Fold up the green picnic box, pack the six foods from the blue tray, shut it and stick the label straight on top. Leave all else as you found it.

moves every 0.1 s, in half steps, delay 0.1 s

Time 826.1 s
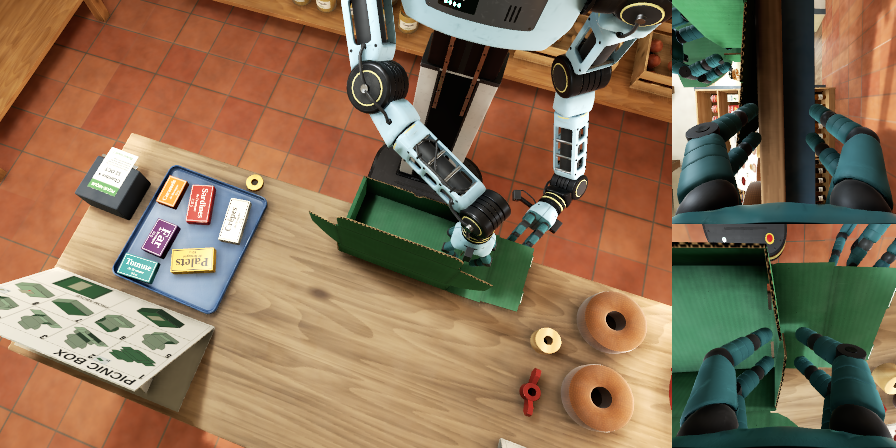C570 R562759328507600498593493463023t519480631i519520631m481520631r481480631e511688388 L598783338432506427505600504052t518534631i519466631m481466631r481534631e619714413

R471540513495500493500
R467526514497500493500
R466520517497500493500
R468518516497500493500
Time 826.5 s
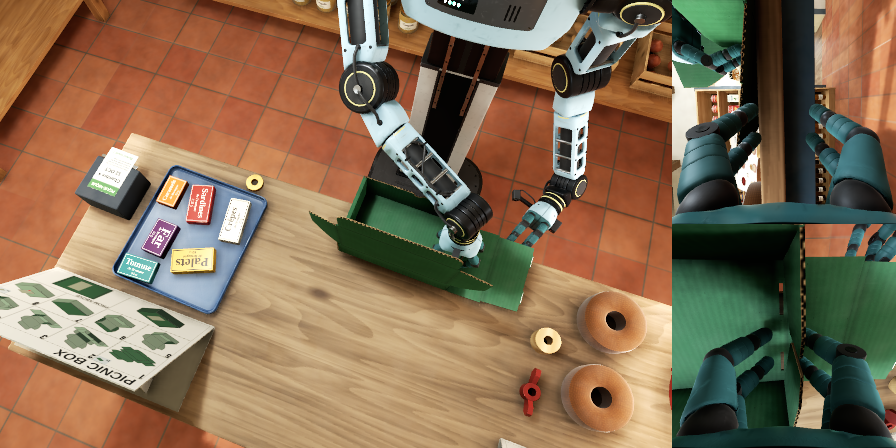C570 R557766329510599496592489463023t519480631i519520631m481520631r481480631e508690389 L598783338432506427505600504052t518534631i519466631m481466631r481534631e619714413

R473520514
R480520510499500496500
R488520507
R495518504
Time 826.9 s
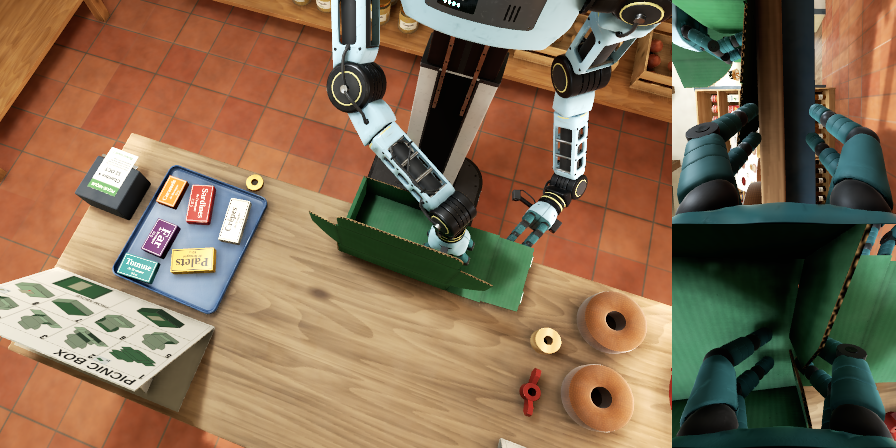C570 R553770331513599495592486463023t519480631i519520631m481520631r481480631e502693392 L598783338432506427505600504052t518534631i519466631m481466631r481534631e619714413

R497518503
R499518503
hold
Rt500498501r500497501
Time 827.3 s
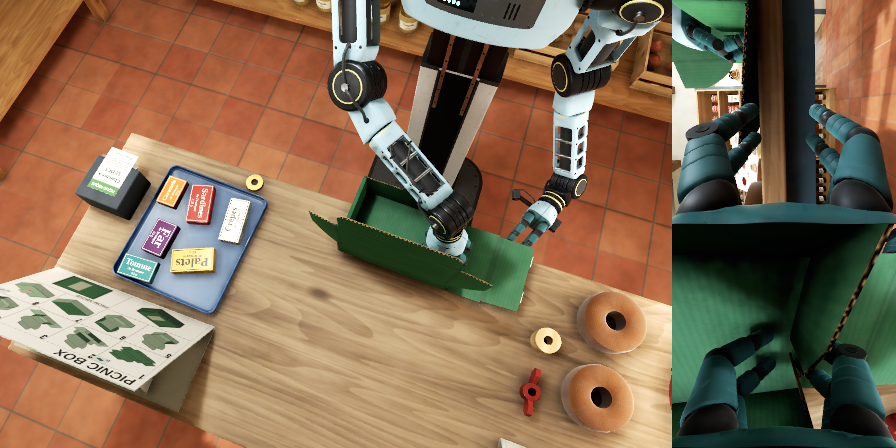C570 R553771331512599495592487463021t519482630i519520631m481520631r481483630e502693392 L598783338432506427505600504052t518534631i519466631m481466631r481534631e619714412

Rt500497502
Rt500496502r500496502
hold
Rr500495502 L499496498502502499500
Rt500495503 L499480498503508497500
Rr500494503 L497460497506516493500
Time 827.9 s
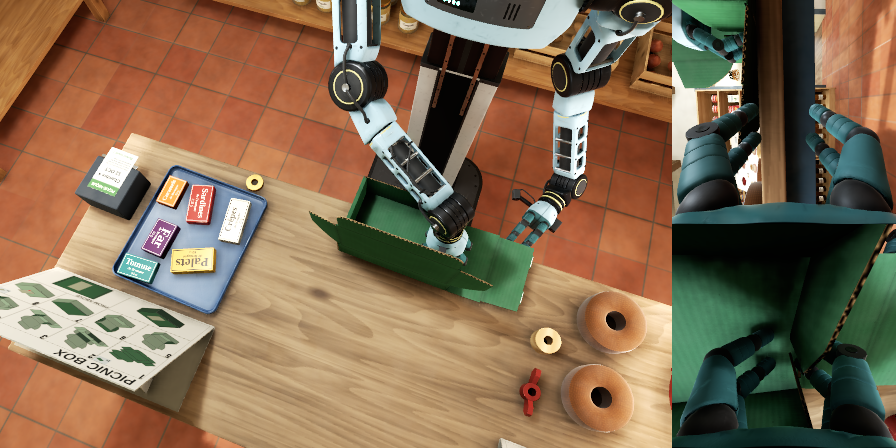C570 R553771331512599495592487463021t519482630i519520631m481520631r481482630e503693392 L598783338432506427505600504052t518534631i519466631m481466631r481534631e619714413

Rt500495503 L497448497509520490500
Rt500494503 L494442496510522488500
Rr500494502 L490442497511526485500
Rt500494502r500494502 L482442498513532482500
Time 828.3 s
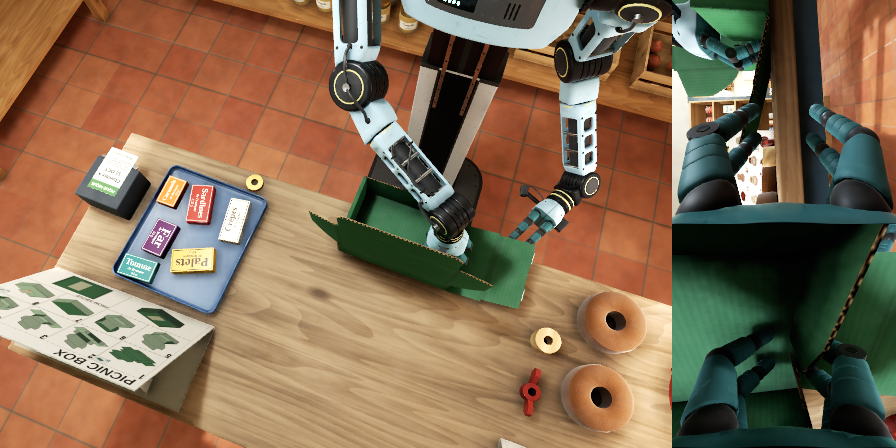C570 R553770331512599495592487463022t519482631i519520631m481520631r481482631e503693392 L597776338426513435511599508051t518534631i519467631m481466631r481534631e622711421

L474446499514538480500i500497500
Rr500494502 L467450497513542478500
Rt500494502 L459458492509546479500i500495501e566492476
Rr500494502 L454466485507548485500i500494501
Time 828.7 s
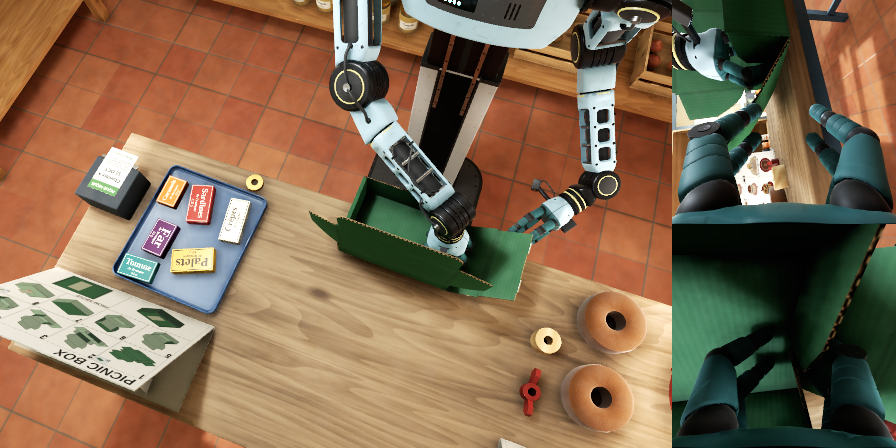C570 R553770331512599495592487463023t518481631i519520631m481520631r481481631e503693392 L594767338416527452524596512049t518534631i519469630m481466631r481534631e630708426

L450476480505548490500
L454482479503544497500i500494500
L467488485500530500500i500495500
hold
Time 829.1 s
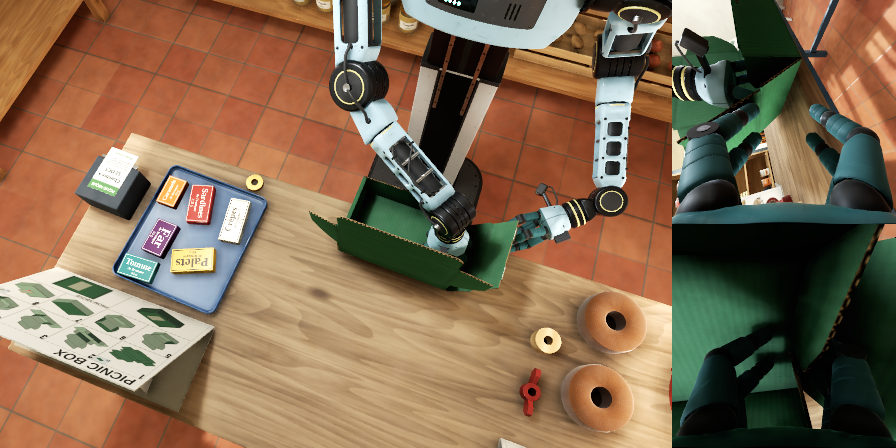C570 R553770331512599495592487463023t518481631i519520631m481520631r481481631e503693392 L586763336409534477534594507052t518534631i519466631m481466631r481534631e638709417

hold
hold
R497516503
R501500502
R503482501499500498500
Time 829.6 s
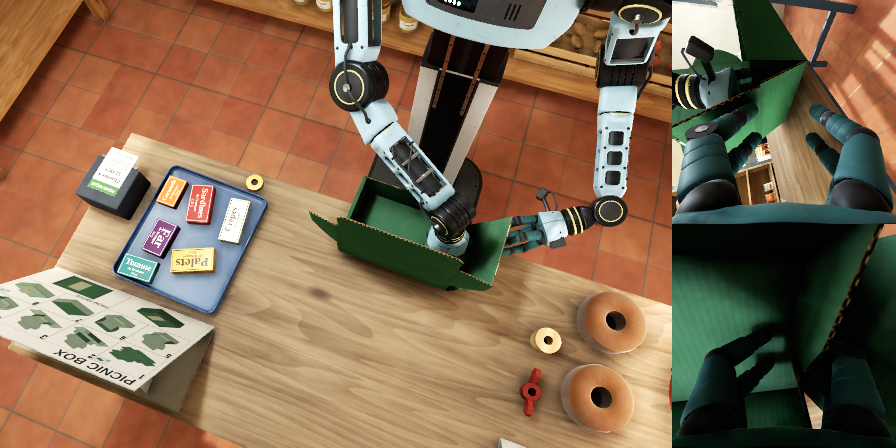C570 R553770331512599495592487463023t519481631i519520631m481520631r481481631e503693392 L584762335407534483533594504053t518534631i519465631m481466631r481534631e639709413

R508460499t500494501r500494501
R513438495t500497500r500499500 Li500498501
R518420496500500500500t500503499r500503499
R515414499t500505498r500505498
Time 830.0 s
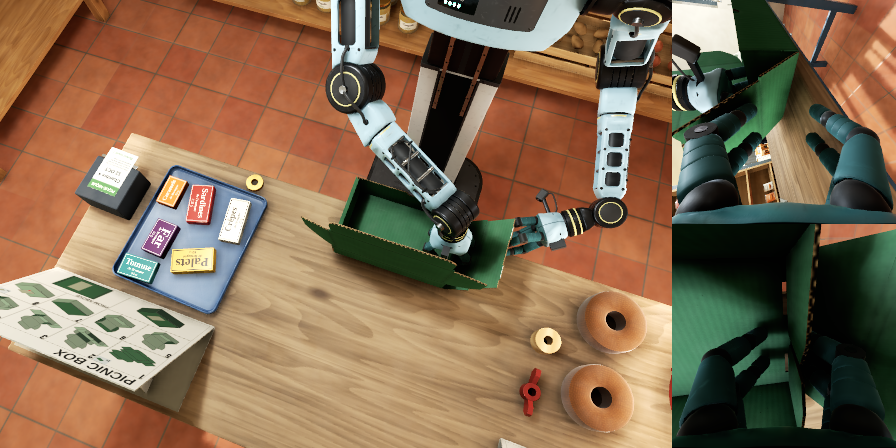C570 R554765330512599495592487463028t518475633i519519631m481520631r481475633e501693391 L584762335407534483533594505054t518534631i519464631m481466631r481534631e639710413

R483424511501500502500 Li500500501
R443442524t500503499 Li500502500
R398470542501500502500r500501500e394506531
R369492555 Li500502499
